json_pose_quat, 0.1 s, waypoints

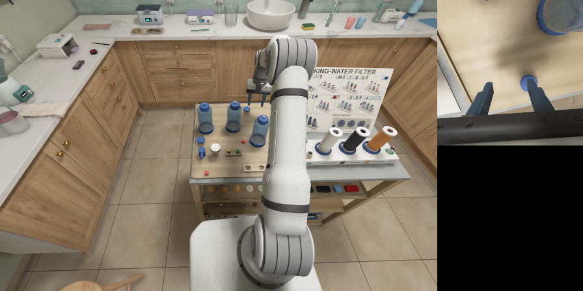R 709 -116 91, -1 0 -100, 26 97 0, 54. Base. Camera -2 143 702, 60 -6 -80, -10 -100 0
{"arm": {"position": [0.709, -0.116, 0.091], "rotation": [0.004, -0.130, -0.992, -0.001], "gripper": 0.054}, "base": [0.000, 0.000, 0.000]}

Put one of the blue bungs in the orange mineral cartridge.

{"arm": {"position": [0.742, -0.086, 0.071], "rotation": [0.001, -0.130, -0.991, 0.001]}, "base": [0.000, 0.000, -0.001]}
